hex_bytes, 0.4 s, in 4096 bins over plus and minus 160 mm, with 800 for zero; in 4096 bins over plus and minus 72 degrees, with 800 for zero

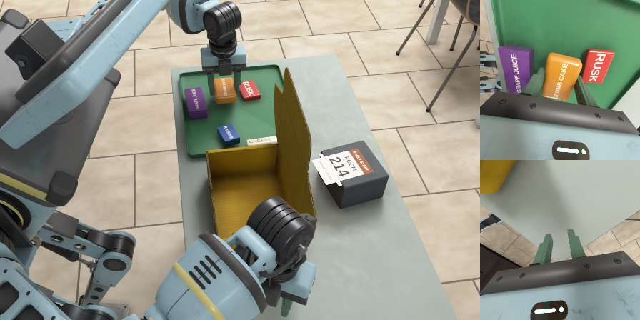R 55 784 412, 1 100 0, 93 -1 -37, 30. L -43 870 1078, 0 100 -1, 99 0 13, 56. Base. Camera 916, 0 73 69, 100 0 0

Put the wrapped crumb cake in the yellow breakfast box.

800800800800800800B915128184D78037FE94A853800800800
